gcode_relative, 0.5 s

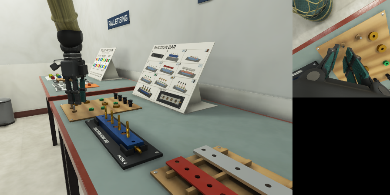R 631 72 842, 0 0 -100, 77 64 0, 22. Camera 421 -679 1019, 57 79 -24, 81 -59 -2

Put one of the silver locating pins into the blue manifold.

G91 G1 X-0.5 Y2.9 Z-18.6
